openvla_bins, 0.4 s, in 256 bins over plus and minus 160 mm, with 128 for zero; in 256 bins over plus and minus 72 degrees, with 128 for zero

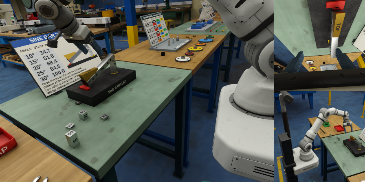R -179 -160 700, 39 47 79, -83 -20 53, 80. Base. Camera 389, -10 -88 -47

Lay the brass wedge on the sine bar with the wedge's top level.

161 118 115 128 128 128 185 128 128 128
